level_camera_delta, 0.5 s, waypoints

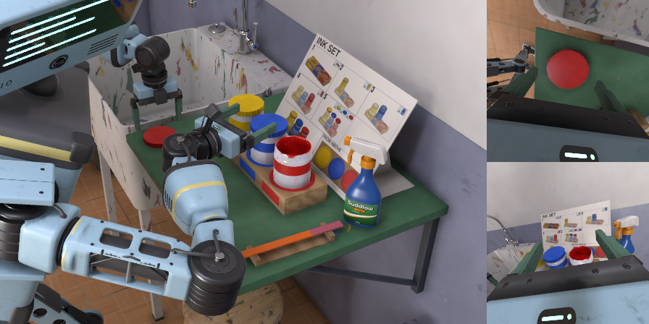R 18 737 1198, 71 1 70, 70 1 -71, 101. L -239 944 1523, -1 100 0, 89 1 46, 110. Base. Camera 1854, 0 58 81, 100 0 0

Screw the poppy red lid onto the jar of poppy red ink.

R500499500501501500500 L500508500500500500500 B500500500
